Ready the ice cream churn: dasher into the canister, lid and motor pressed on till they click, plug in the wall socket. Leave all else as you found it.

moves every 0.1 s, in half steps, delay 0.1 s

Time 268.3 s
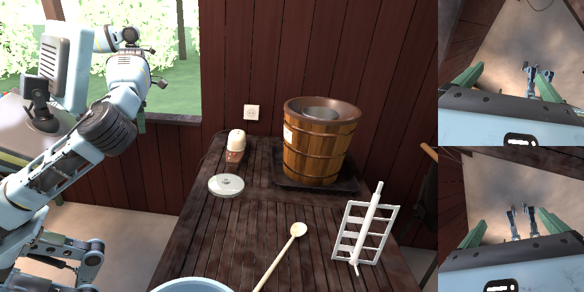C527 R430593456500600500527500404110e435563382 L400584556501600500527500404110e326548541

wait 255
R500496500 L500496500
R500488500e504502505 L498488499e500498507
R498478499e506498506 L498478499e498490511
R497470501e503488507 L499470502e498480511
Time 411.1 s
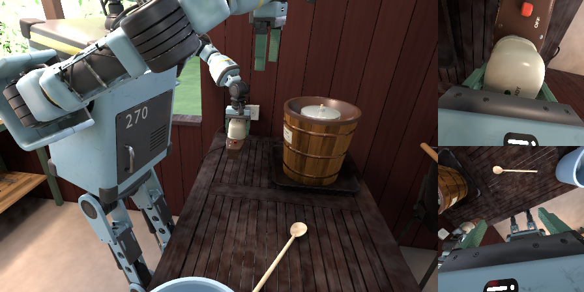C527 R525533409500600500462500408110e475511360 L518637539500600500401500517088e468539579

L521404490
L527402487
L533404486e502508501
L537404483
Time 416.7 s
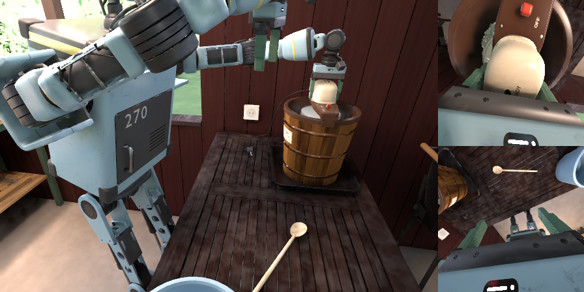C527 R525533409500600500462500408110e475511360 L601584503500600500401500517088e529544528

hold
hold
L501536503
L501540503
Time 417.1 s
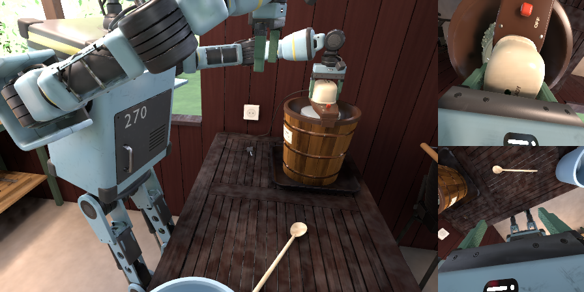C527 R525533409500600501462500408110e475512360 L601584503501600500401501517088e529544527

hold
hold
L499530502
L499522502
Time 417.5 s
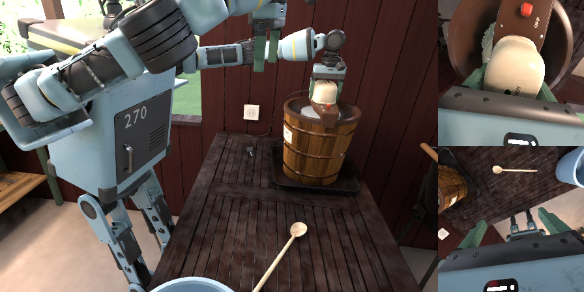C527 R525533409500600501462500408110e475512360 L601584503500600500401500517088e529544527

L499514502
L499506502
L499498502
L499492502
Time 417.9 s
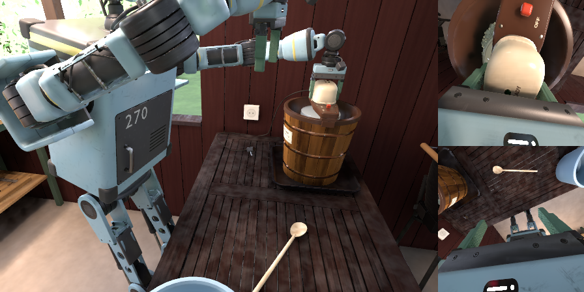C527 R525533409500600501462500408110e475512360 L601584503500600500401500517088e529545528

L499490502
hold
hold
hold
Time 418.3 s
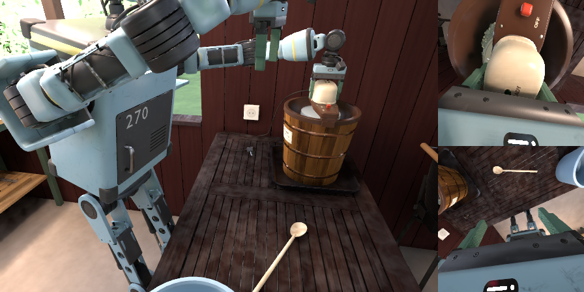C527 R525533409500600500462500408110e475511360 L601584503500600500401500517088e529545528

hold
hold
hold
hold
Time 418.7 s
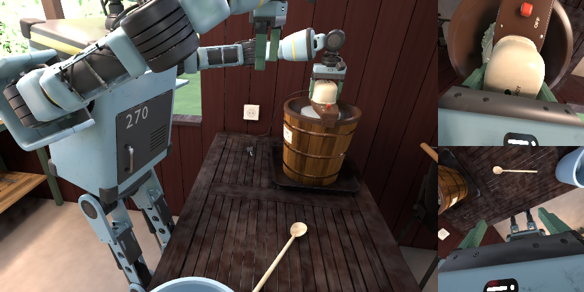C527 R525533409500600500462500408110e475511360 L601584503500600500401500517088e529545528

hold
hold
hold
hold
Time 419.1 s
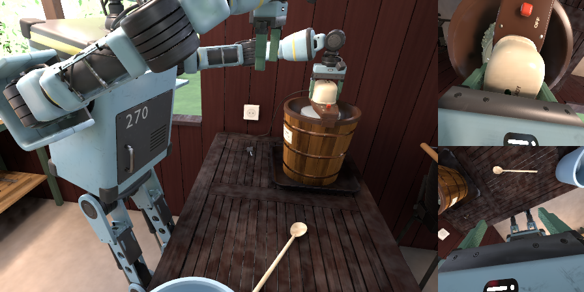C527 R525533409500600500462500408110e475511360 L601584503500600500401500517088e529545528

hold
hold
hold
hold
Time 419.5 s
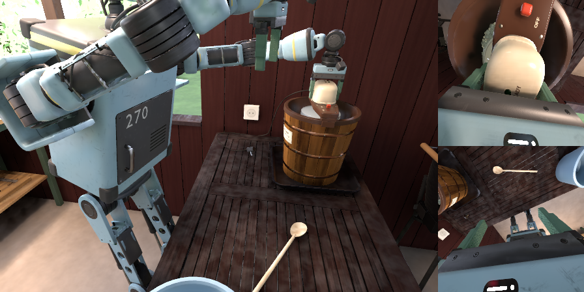C527 R525533409500600500462500408110e475511360 L601584503500600500401500517088e529545528

hold
hold
hold
hold
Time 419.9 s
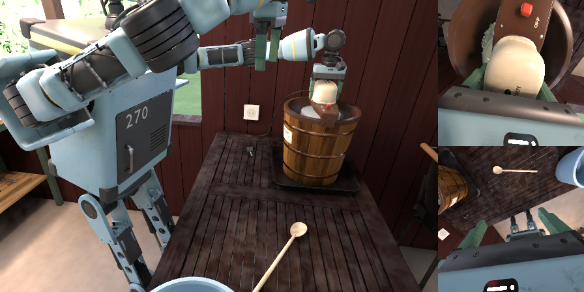C527 R525533409500600500462500408110e475511360 L601584503500600500401500517088e529545528

hold
hold
hold
hold
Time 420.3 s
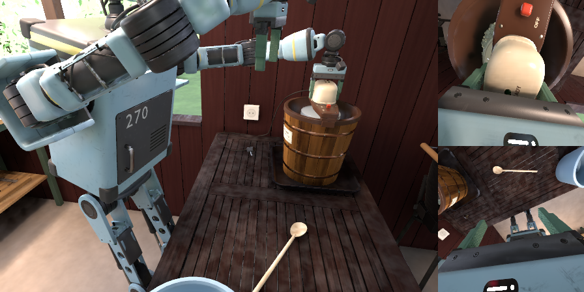C527 R525533409500600500462500408110e475511360 L601584503500600500401500517088e529545528

hold
hold
hold
hold
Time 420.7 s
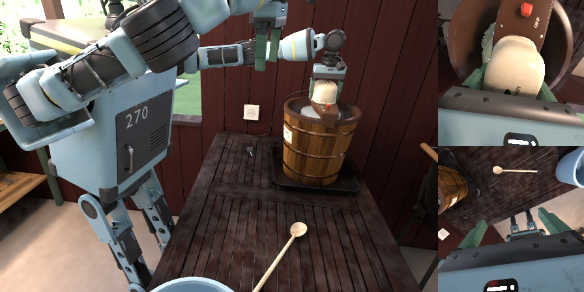C527 R525533409500600500462500408110e475511360 L601584503500600500401500517088e529545528

hold
hold
hold
hold
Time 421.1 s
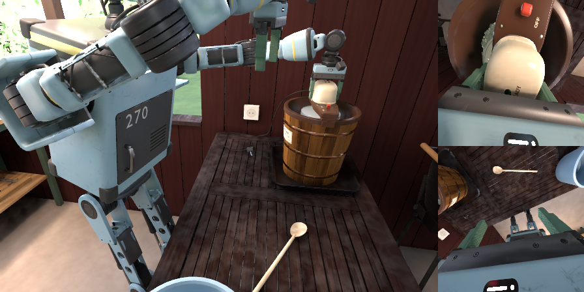C527 R525533409500600500462500408110e475511360 L601584503500600500401500517088e529545528

hold
hold
hold
hold
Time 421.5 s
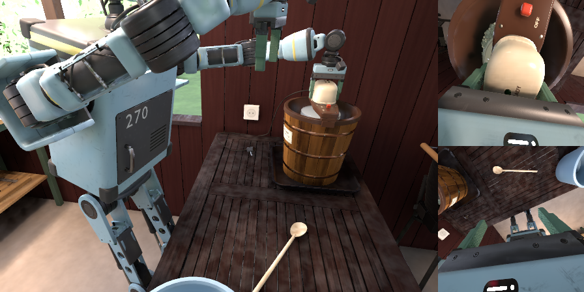C527 R525533409500600500462500408110e475511360 L601584503500600500401500517088e529545528

hold
hold
hold
hold
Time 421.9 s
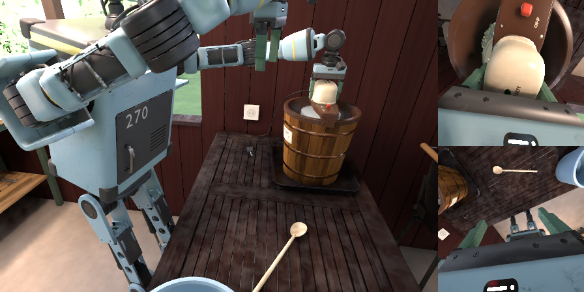C527 R525533409500600500462500408110e475511360 L601584503500600500401500517088e529545528

hold
hold
hold
hold
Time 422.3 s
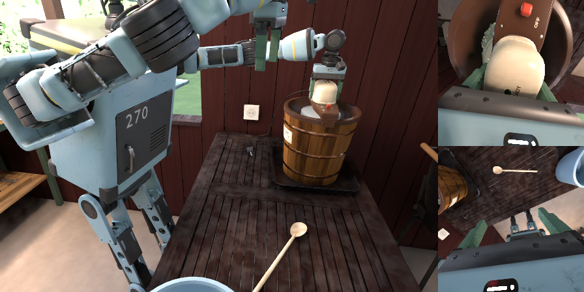C527 R525533409500600500462500408110e475511360 L601584503500600500401500517088e529545528

hold
hold
hold
hold
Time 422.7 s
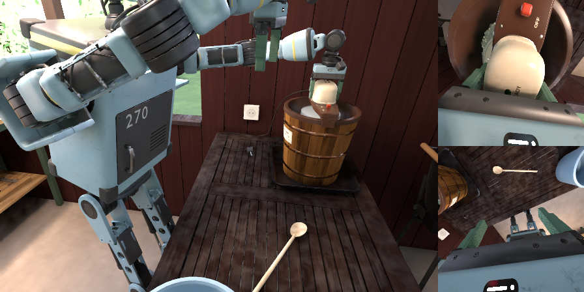C527 R525533409500600500462500408110e475511360 L601584503500600500401500517088e529545528

hold
hold
hold
hold
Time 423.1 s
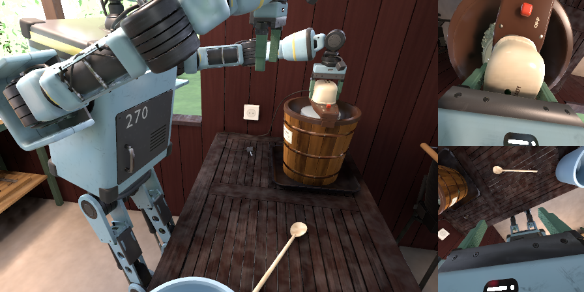C527 R525533409500600500462500408110e475511360 L601584503500600500401500517088e529545528

hold
hold
hold
hold
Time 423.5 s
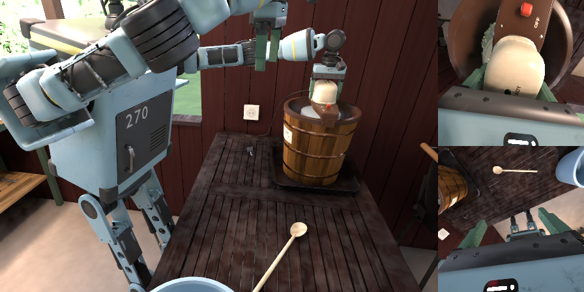C527 R525533409500600500462500408110e475511360 L601584503500600500401500517088e529545528

hold
hold
hold
hold
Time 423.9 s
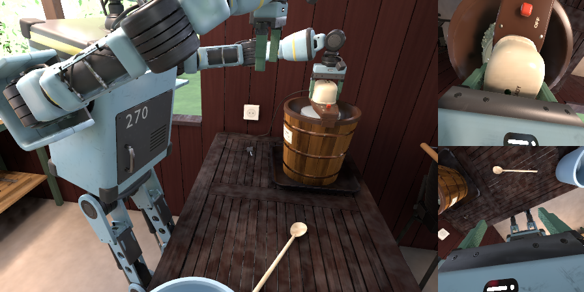C527 R525533409500600500462500408110e475511360 L601584503500600500401500517088e529545528

hold
hold
hold
hold
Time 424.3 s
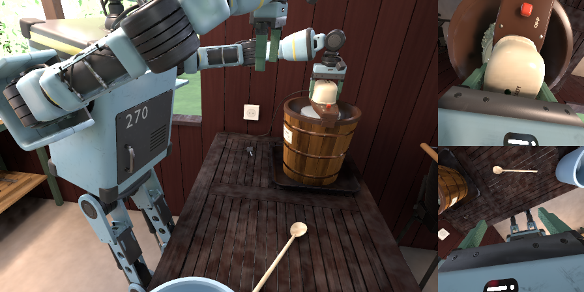C527 R525533409500600500462500408110e475511360 L601584503500600500401500517088e529545528

hold
hold
hold
hold
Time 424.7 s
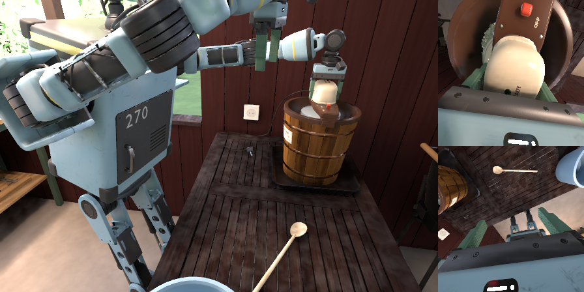C527 R525533409500600500462500408110e475511360 L601584503500600500401500517088e529545528

hold
hold
hold
hold
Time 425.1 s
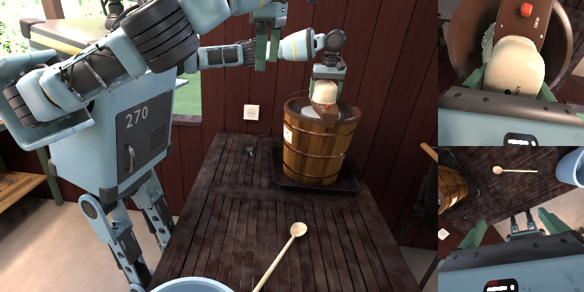C527 R525533409500600500462500408110e475511360 L601584503500600500401500517088e529545528

hold
hold
hold
hold
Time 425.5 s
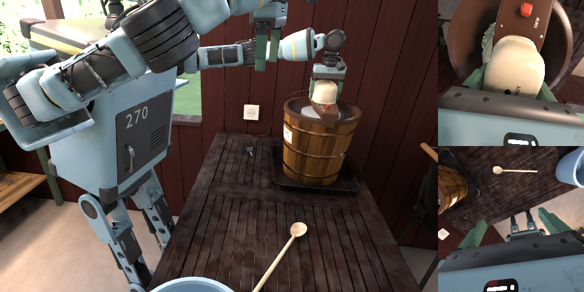C527 R525533409500600500462500408110e475511360 L601584503500600500401500517088e529545528

hold
hold
hold
hold
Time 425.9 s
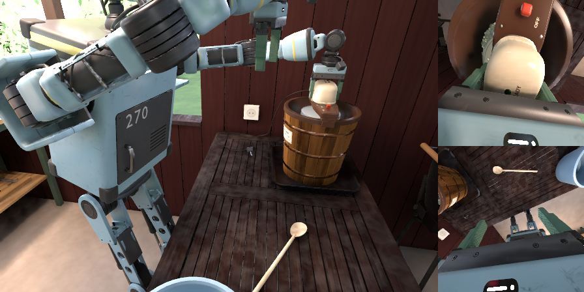C527 R525533409500600500462500408110e475511360 L601584503500600500401500517088e529545528

hold
hold
hold
hold
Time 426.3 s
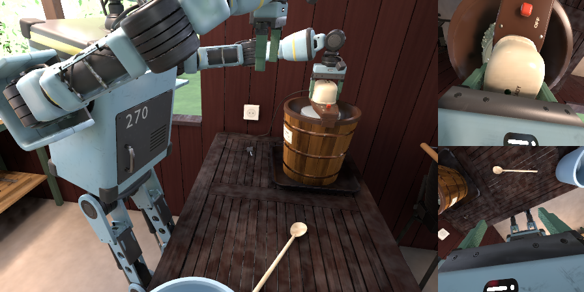C527 R525533409500600500462500408110e475511360 L601584503500600500401500517088e529545528

hold
hold
hold
hold
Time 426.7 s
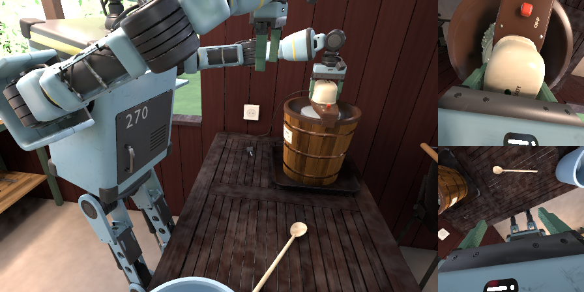C527 R525533409500600500462500408110e475511360 L601584503500600500401500517088e529545528

hold
hold
hold
hold
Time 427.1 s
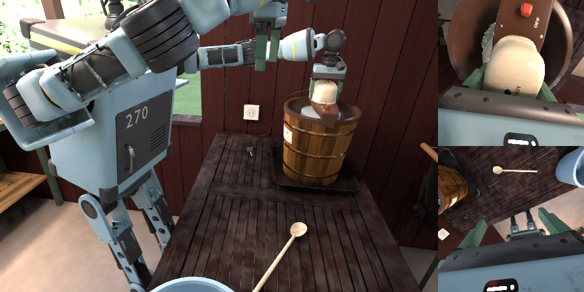C527 R525533409500600500462500408110e475511360 L601584503500600500401500517088e529545528

hold
hold
hold
hold
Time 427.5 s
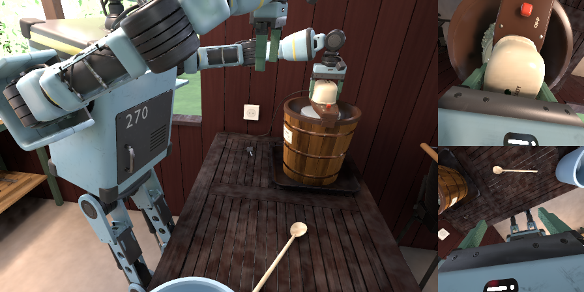C527 R525533409500600500462500408110e475511360 L601584503500600500401500517088e529545528

hold
hold
hold
hold
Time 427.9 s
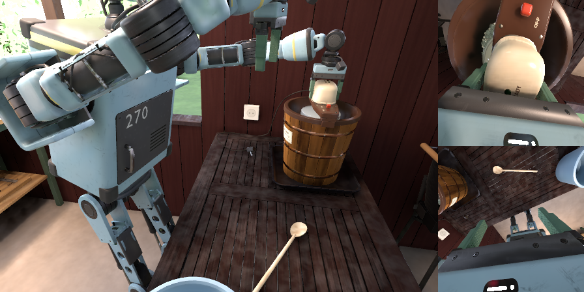C527 R525533409500600500462500408110e475511360 L601584503500600500401500517088e529545528

hold
hold
hold
hold
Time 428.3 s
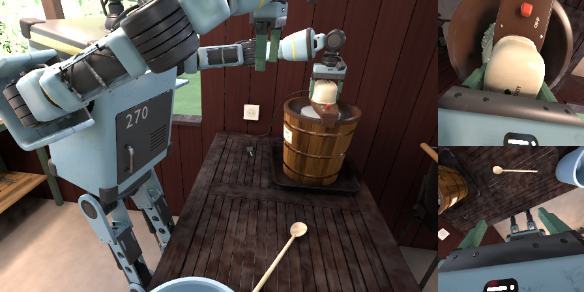C527 R525533409500600500462500408110e475511360 L601584503500600500401500517088e529545528

hold
hold
hold
hold
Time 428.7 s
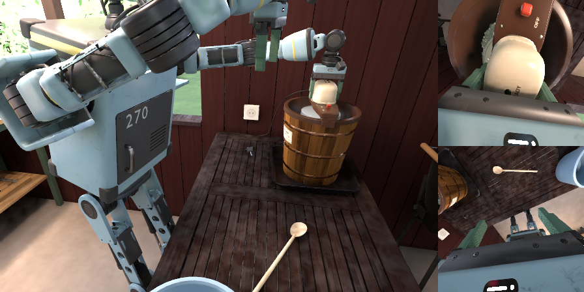C527 R525533409500600500462500408110e475511360 L601584503500600499401500517088e529545528

hold
hold
hold
hold
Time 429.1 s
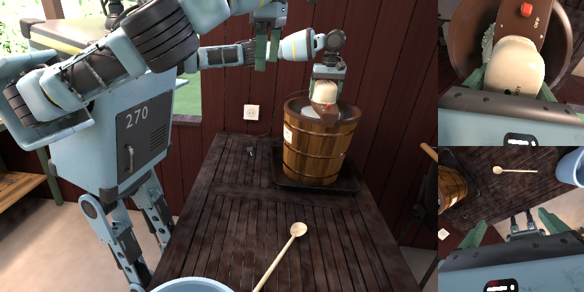C527 R525533409500600500462500408110e475511360 L601584503500600499401500517088e529545528

hold
hold
hold
hold
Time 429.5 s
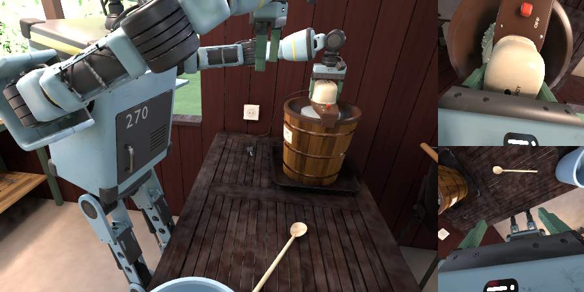C527 R525533409500600500462500408110e475511360 L601584503500600499401500517088e529545528

hold
hold
hold
hold
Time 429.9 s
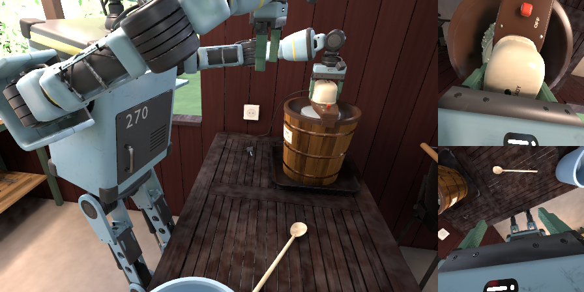C527 R525533409500600500462500408110e475511360 L601584503500600499401500517088e529545528

hold
L499496502502500501522
hold
hold
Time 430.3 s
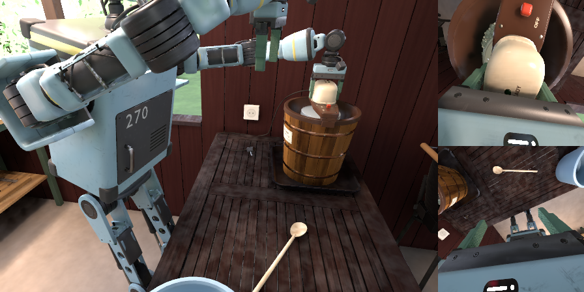C527 R525533409500600500462500408110e475511360 L601583504500600500401500517100e529544528

hold
hold
hold
hold
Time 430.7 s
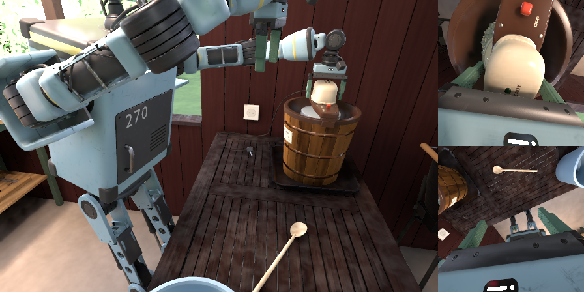C527 R525533409500600500462500408110e475511360 L601583504500600500401500517110e529544528

hold
hold
hold
L500476500
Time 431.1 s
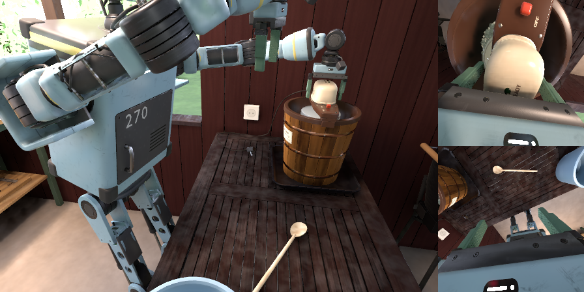C527 R525533409500600500462500408110e475511360 L601583504500600500401500517110e529544527

L500450500
L498426499498500499500e503458488
L492416505500500500491e499452490
L469424523
